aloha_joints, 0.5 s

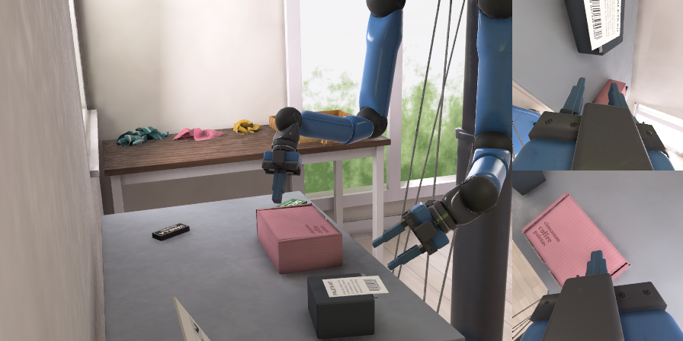R joints -9 4 102 22 -75 -36, 547 -57 126, 43 44 -79, 72 -70 1, 0. L joints 38 -5 98 53 -74 2, 495 326 98, 72 -42 -56, 36 -47 81, 45. Torso joints 805. Base. Camera 1246 1288 622, -42 -87 -27, -90 44 -5
[0.671, -0.082, 1.704, 0.929, -1.294, 0.029, 0.48, -0.162, 0.065, 1.789, 0.386, -1.310, -0.637, 0.00, 0.805, 0.000, 0.000, 0.000]

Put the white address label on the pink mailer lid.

[0.819, 0.172, 1.350, 1.050, -1.402, 0.130, 0.48, -0.108, 0.047, 1.808, 0.431, -1.311, -0.690, 0.00, 0.805, 0.000, 0.000, 0.000]
